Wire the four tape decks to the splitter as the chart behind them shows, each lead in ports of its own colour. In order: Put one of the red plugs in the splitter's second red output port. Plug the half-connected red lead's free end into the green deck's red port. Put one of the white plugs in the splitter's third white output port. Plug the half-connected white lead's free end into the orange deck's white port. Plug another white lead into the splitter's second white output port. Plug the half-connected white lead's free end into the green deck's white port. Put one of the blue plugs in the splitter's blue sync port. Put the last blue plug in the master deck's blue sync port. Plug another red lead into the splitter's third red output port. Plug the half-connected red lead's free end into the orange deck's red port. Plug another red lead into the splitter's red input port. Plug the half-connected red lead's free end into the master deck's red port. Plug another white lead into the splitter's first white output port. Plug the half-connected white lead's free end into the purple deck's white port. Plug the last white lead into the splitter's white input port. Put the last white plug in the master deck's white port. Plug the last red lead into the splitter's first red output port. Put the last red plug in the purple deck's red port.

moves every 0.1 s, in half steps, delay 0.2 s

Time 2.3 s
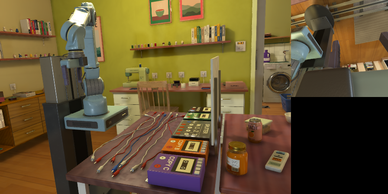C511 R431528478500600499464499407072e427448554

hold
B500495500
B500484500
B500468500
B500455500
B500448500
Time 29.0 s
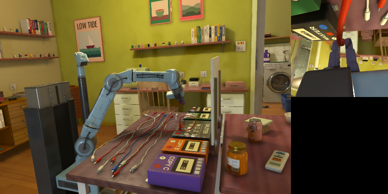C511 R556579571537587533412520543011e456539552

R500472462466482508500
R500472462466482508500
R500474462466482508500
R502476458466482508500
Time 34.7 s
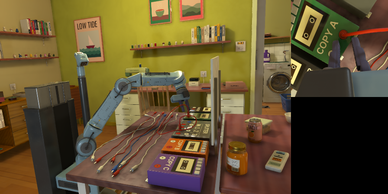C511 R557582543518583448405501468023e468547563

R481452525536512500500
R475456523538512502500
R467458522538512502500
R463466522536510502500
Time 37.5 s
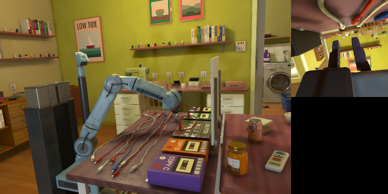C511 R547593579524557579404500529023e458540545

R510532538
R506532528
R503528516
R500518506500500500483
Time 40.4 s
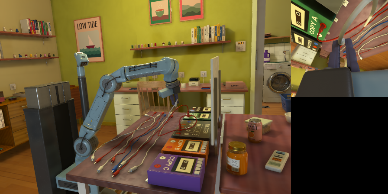C511 R539568524519597517410524463011e454538538

R505490410469484490500
R507494409469482490500
R509496411469482490500
R511496411469482490500
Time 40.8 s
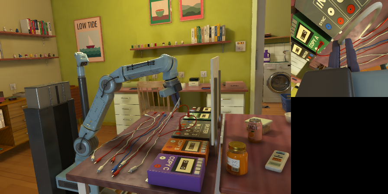C511 R540566504525597498418520447011e454539534

R511500411469484490500
R511504413469482490500
R510524425469482490500
R509550443469484490500
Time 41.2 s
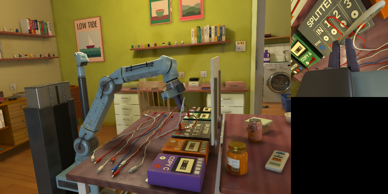C511 R542565485533592480427512433011e454540530

R502566472475486489500
R500570492481488491500
R498554502490494495500
R500536504
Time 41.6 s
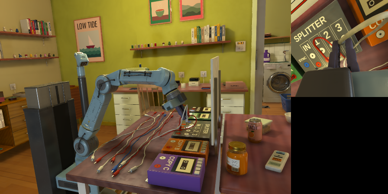C511 R543576474543584467436502423011e451538529

R500516502
R500506500
hold
hold
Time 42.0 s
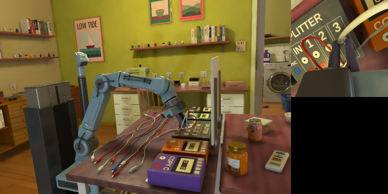C511 R543583475545582465437501422011e449537530

R498506502
R496512502
R498514500
R500516500
R500522500
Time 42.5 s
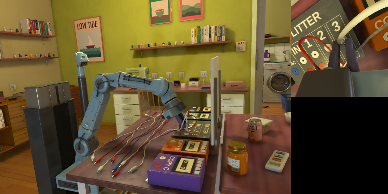C511 R543584475545582465437501422011e448537530

R500530500500500502500
R500536500502500506500
R500540500
R500538498504500506500
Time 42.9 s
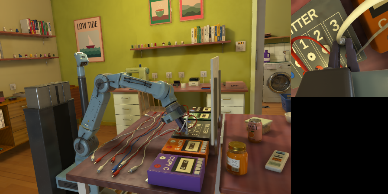C511 R543588475544582465437500422011e449537530

R502536498
R500522498504502506500
R500512498502502504500
R500510498
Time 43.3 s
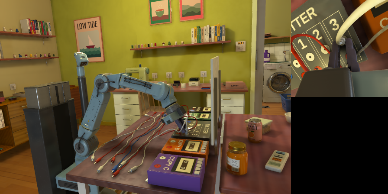C511 R543589475545582464438500422011e449537530

R500508498502500502500
hold
hold
hold
R500504498
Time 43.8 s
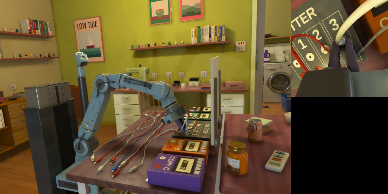C511 R543589475544582465438500422011e449537530

R500498498500502500500
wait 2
R500498498500500500510
R500498498500500498508
hold
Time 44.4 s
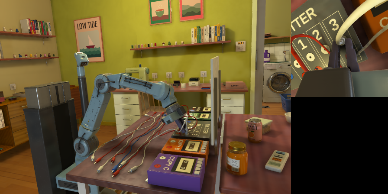C511 R543589475544583465437500422011e449537530

R500498498498500500500
R500498500
R500496502
R498492506500500500508
